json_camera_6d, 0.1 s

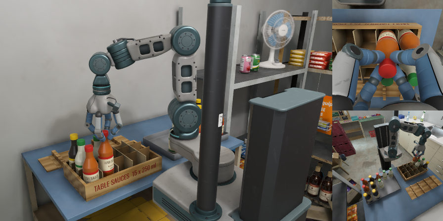R -222 91 982, -2 95 32, -100 -5 8, 19, tips 0 -19 154, 19 0 155, 0 18 155, -19 0 155. Base. Camera 613, 1 -95 -32
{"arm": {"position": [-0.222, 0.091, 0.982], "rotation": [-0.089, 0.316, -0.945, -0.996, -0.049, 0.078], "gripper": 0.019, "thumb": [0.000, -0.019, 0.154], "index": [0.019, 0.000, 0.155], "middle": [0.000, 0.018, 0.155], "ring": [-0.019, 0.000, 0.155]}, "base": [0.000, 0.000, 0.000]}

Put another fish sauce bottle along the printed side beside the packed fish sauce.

{"arm": {"position": [-0.222, 0.117, 0.991], "rotation": [-0.090, 0.315, -0.945, -0.996, -0.052, 0.077], "gripper": 0.004, "thumb": [0.000, 0.005, 0.140], "index": [-0.019, -0.001, 0.126], "middle": [0.000, -0.020, 0.126], "ring": [0.020, 0.000, 0.126]}, "base": [0.000, 0.000, 0.000]}
